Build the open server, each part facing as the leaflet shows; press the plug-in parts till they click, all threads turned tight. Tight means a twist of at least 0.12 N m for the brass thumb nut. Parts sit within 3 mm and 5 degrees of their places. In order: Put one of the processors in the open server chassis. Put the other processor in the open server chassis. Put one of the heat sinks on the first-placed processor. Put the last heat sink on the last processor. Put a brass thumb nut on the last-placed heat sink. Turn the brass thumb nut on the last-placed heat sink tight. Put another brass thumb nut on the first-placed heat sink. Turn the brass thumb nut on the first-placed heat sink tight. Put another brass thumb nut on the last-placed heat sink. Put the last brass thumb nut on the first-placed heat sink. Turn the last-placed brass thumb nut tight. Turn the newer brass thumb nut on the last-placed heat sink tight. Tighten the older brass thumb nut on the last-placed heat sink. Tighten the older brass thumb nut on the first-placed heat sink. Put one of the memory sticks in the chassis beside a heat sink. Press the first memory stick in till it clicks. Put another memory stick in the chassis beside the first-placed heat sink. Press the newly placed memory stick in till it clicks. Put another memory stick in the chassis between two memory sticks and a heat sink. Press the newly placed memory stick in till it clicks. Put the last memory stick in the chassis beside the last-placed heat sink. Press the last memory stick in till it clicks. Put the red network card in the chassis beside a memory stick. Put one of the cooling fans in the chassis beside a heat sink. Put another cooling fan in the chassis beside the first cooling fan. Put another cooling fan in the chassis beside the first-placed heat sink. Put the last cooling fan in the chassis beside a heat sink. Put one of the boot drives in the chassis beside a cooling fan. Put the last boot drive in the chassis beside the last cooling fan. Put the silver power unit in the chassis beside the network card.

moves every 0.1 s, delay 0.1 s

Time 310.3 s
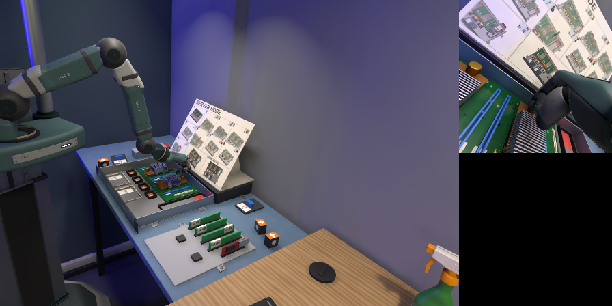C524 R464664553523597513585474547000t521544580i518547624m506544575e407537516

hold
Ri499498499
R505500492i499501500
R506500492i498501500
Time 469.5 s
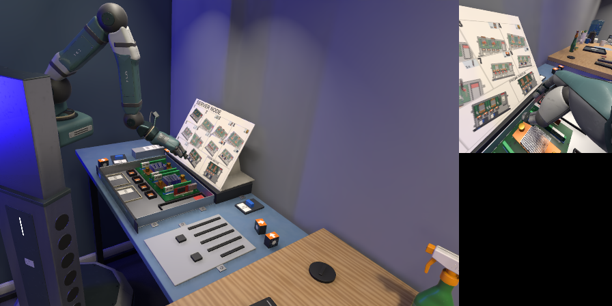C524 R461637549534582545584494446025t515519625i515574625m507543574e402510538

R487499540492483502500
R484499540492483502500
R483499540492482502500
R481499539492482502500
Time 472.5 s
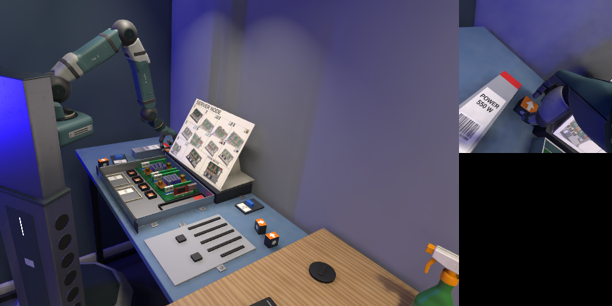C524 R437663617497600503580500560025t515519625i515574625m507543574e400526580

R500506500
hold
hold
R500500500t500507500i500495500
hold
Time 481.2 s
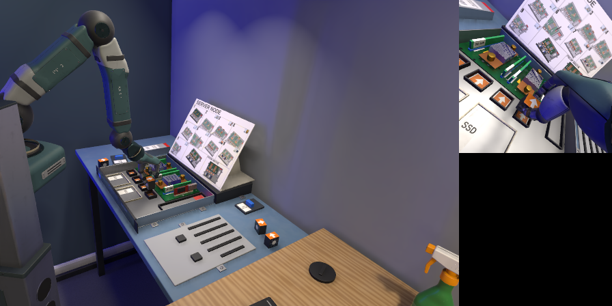C524 R436658522498600502580500560011t516529624i515566625m507545563e408519493

R502503495500501500500
hold
hold
hold
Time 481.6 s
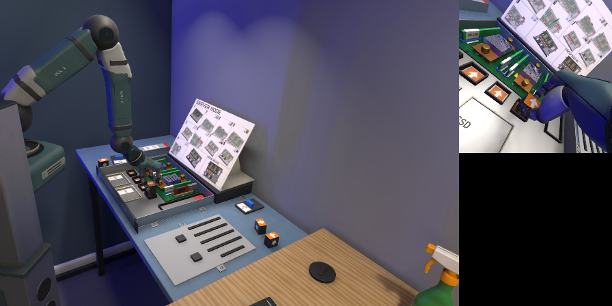C524 R437659520499600502581500558011t516529624i515566625m507545563e409520493

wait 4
R499500501499498499500
R498500501498496499500
R498501500
R499502500
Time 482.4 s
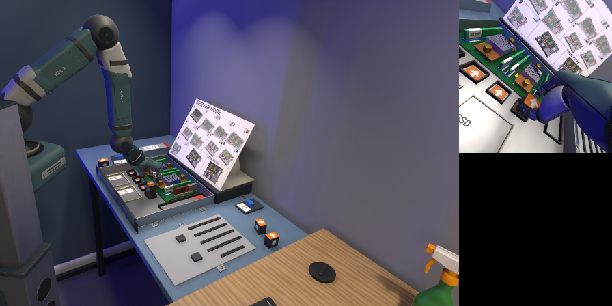C524 R436660520499600500579500561011t516529624i515566625m507545563e408520493

R500504500
R500505500
R500506500
R500506499
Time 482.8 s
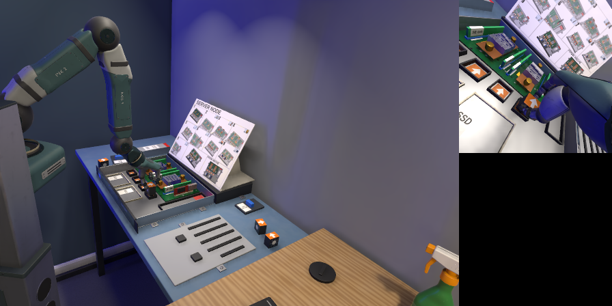C524 R436662520499600500579500561011t516529624i515566625m507545563e409521494

hold
R501503500
hold
hold
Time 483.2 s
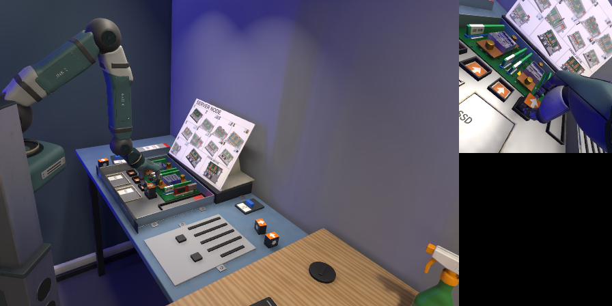C524 R436662520500600500579500561011t516529624i515566625m507545563e410522494

Rt500523492
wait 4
R500507499
R499511499
R499514499
R499514498t502523492
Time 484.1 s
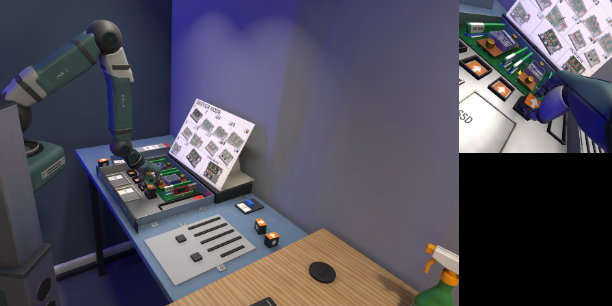C524 R436663520500600501579500561011t515529624i515566625m507545563e411524495

R499514498
hold
hold
R499509499
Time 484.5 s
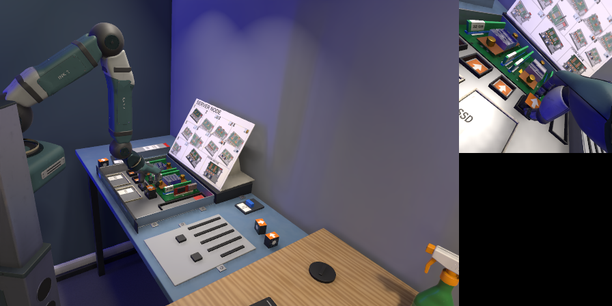C524 R436665520500600501579499561011t515529624i515566625m507545563e412525495

R500504500
R500500500
R500500500
R500500500
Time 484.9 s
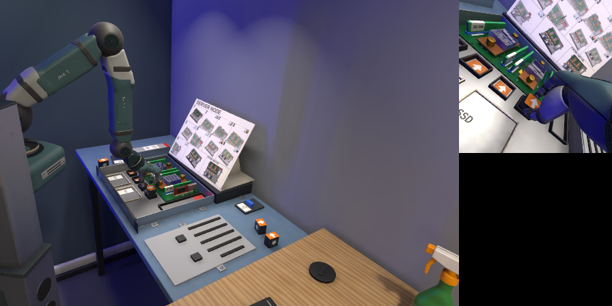C524 R436664520500600500579500561011t515529624i515566625m507545563e411524495

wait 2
Rt501512497i502488497
Rt500501500i500499500
Rt500498500i500502500
Rt500496500i500504500
Rt500493500i500506500m500499503
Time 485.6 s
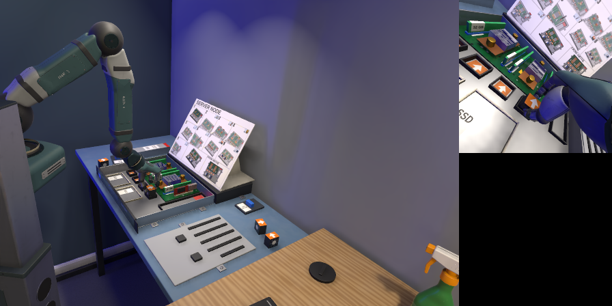C524 R436664520499600500579500561016t515526624i515569625m507545563e411524495

Rm500499506
Rt500497500i500502500
Rm499500506
Ri500499500m499500505
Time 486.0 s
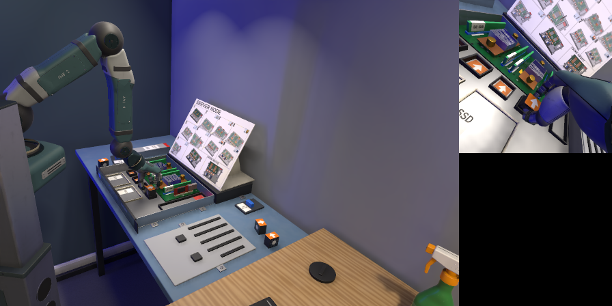C524 R436664520499600500579500561022t515521624i515573626m507544569e411524495

Rm500499505
R500494500m500500502
R500486500m500500502
R500480500m500500501
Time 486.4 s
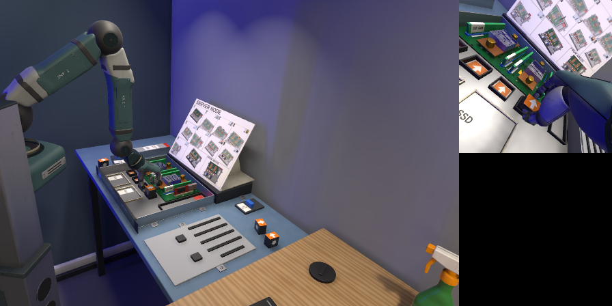C524 R436662520499600500579500561022t515521624i515573626m506544574e409521494

R500478500
R500483500
R500492500
hold
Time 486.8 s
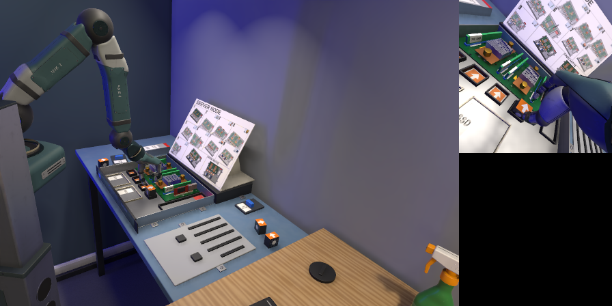C524 R436655520499600500579500561022t515521624i515573626m506543574e405515490

hold
hold
hold
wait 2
R510492496500502500500t500498500i500502500
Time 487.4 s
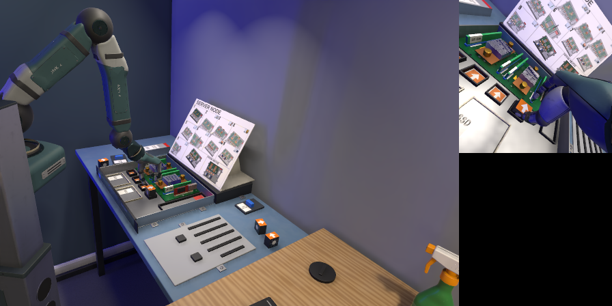C524 R436655520499600500579500561022t515521624i515573626m506543574e405515490

R523486492499504499500
R537489486499506499500
R547496482498508499500
R552500481498508499500
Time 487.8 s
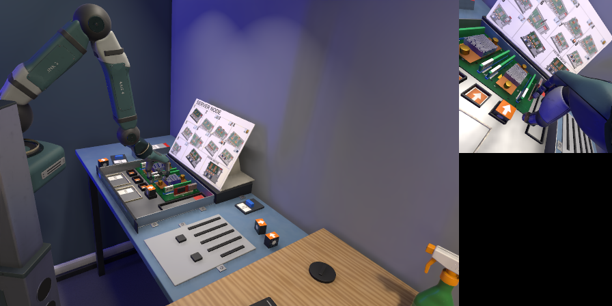C524 R450651514500600498584500554024t515519624i515574626m506543574e408513484

R553500480498507498500
R553500479498506498500
R553500479498506498500
R553500479498506498500
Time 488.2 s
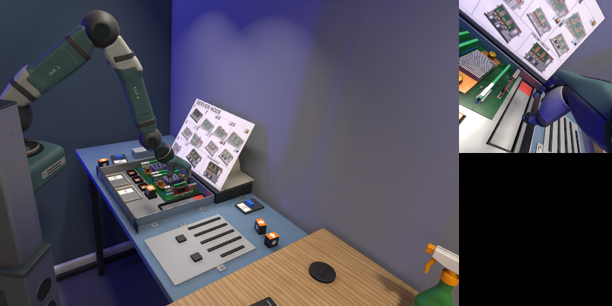C524 R473651506502600495589500545024t515519624i515574626m506543574e415518478

R553500479498505498500
R553500479498504498500
R553500480498504498500
R553500480498504499500
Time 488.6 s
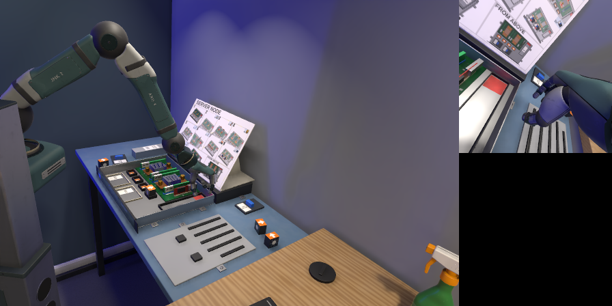C524 R495651497503600492592500539024t515519624i515574626m506543574e423524472

R553500480498503499500
R553499480498502498500
R552499480498502498500
R552500480498502498500
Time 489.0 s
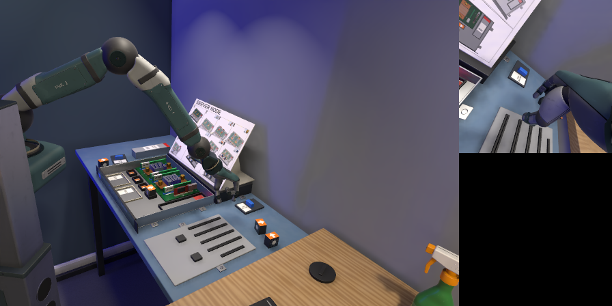C524 R518651488504599489594500535024t515519624i515574626m506543574e431534468

R552501480498502499500
R551504481498501499500
R548509483498501498500
R534520487
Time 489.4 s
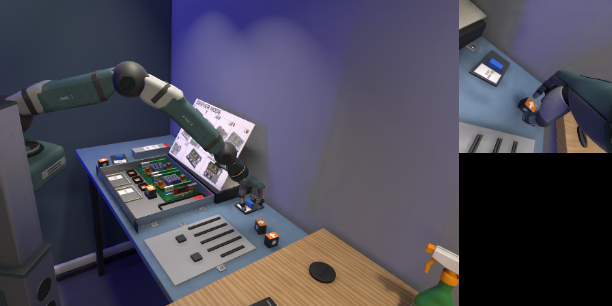C524 R541654478505599485594501533024t515519624i515574626m506543574e438551464

R518527493
R507520497500500499500
hold
hold
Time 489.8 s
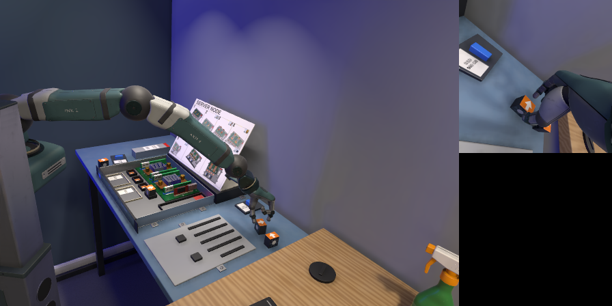C524 R544660477505599485595500533024t515519624i515574626m506543574e441562463

hold
hold
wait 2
R500504501
R501507501
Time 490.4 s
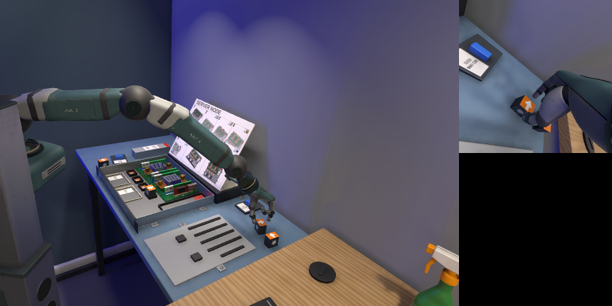C524 R544661477505599485594500533024t515519624i515574626m506543574e441562463

R501510500
R500510500
hold
R500502500
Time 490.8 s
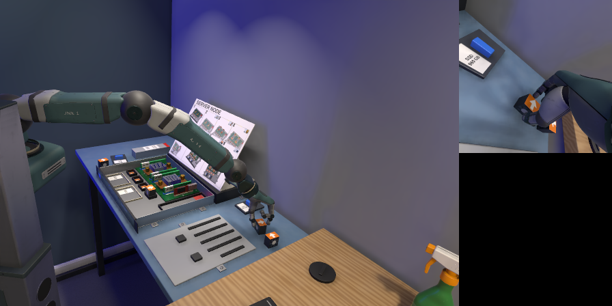C524 R544665477505599485594500533024t515519624i515574626m506543574e441565463

R500500500
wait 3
Rt500506500i500494500
hold
Rt500505500i500494500
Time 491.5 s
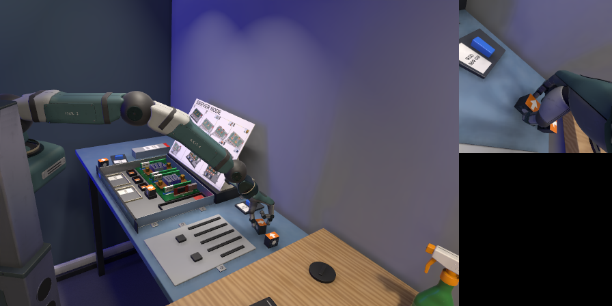C524 R544665477505599485594500533020t515522624i515572626m506543574e441565463

Rt500505500i500494500
Rt500504500i500494500
Rt500501500i500496500
Rt501503499i501495499m500500499
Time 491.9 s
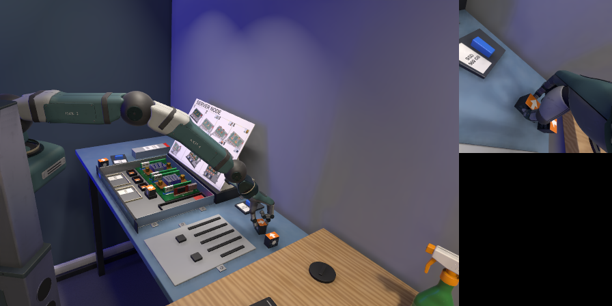C524 R544665477505599485594500533014t515526625i515566626m506543574e441565463

Rt501505498i501494498m500500497
R500500499502503501500t501508498i501493498
R500499499505507502500t500508499m500500497
R501499498508511502500t500507499m500500497
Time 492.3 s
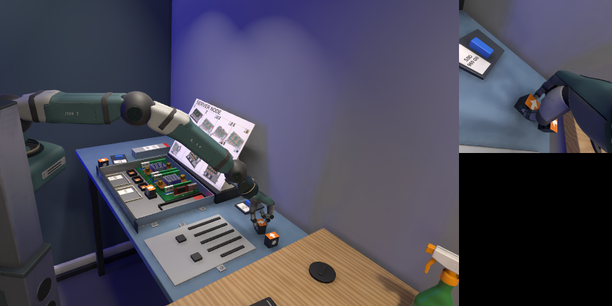C524 R544665477503599488596500528013t515526624i516565626m506543571e441566463

R501499498510514502500m500500497
R500500498511515502500
R500500498511515502500m500500497
R500500498511515501500
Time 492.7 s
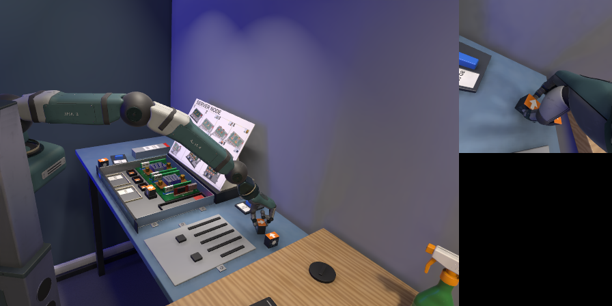C524 R544665477500600505600500504013t515526624i516565626m507544567e441566462

R499500498511515500500
R499500498511514500500
R499500498510513499500
R499500499507510499500
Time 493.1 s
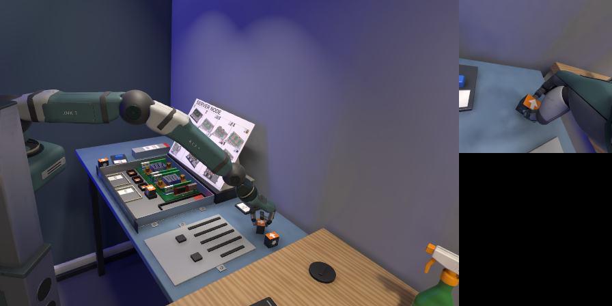C524 R544664477504598520599500483013t515526624i515565626m507544566e441564461

hold
R500500500501501500500
hold
hold
Rt502513497i501489497
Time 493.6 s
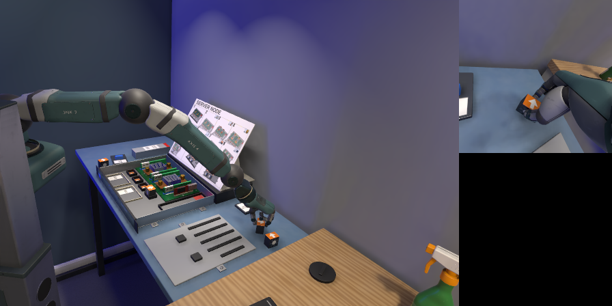C524 R544664477504598521598500481013t515526624i515565626m507544566e441563460

Rt503521494i503481494m500501500
R500498500t504525492i504476492m500501499
R500493500t503524492i504476491m500501498
R498481501m500501498
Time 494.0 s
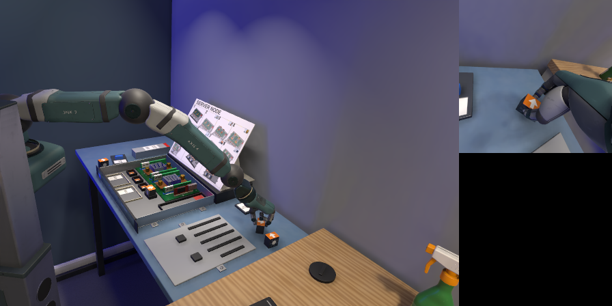C524 R544663477504598521598500481012t515528624i517564626m507545565e441562460

R493468503m500500498
R481463509500498500500t503524492
R469465514499496500500
R459477519499495501500
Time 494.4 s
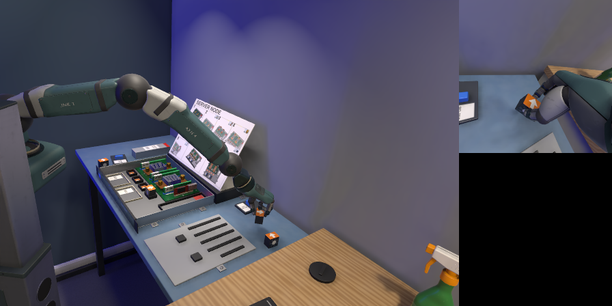C524 R539651479504598521599499483012t515528624i516564626m507545563e436545462

R452489523499494501500
R449497524499494501500
R449500525499493501500
R448501525499493501500
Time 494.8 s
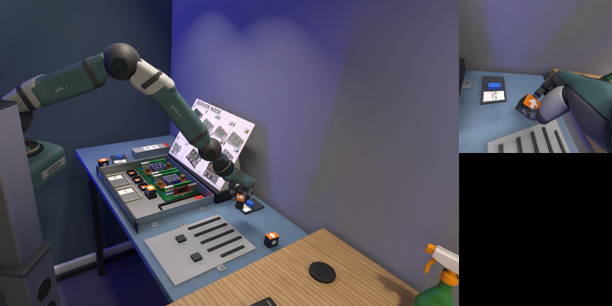C524 R519647488502598520600499492012t515528624i516564626m507545563e429530467

R448500525499493501500
R448500526499492501500
R449500526499492500500
R449500525499491500500
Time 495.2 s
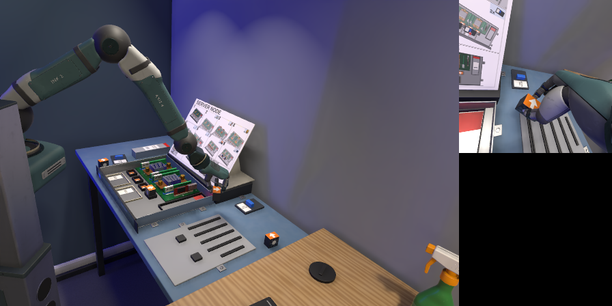C524 R494647500500598519600499505012t515528624i516564626m507545563e421521472

R448500525499491501500
R448500526499491501500
R449500526500490500500
R449500526499489500500
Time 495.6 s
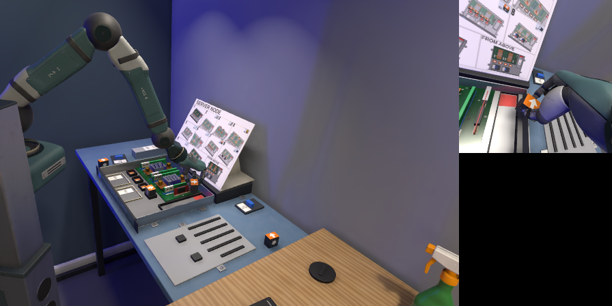C524 R476646510498598518599499517012t515528624i516564626m507545563e413516478

R448501525499489501500
R448500526499489501500
R448500526500488500500
R448500526500487500500
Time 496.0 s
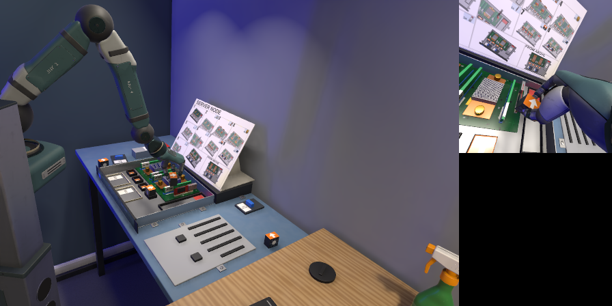C524 R454647520495599516594500533012t515528624i516564626m507545563e405512484

R449502526499486500500
R451509525499486500500
R455518522500488500500
R468527516500492501500
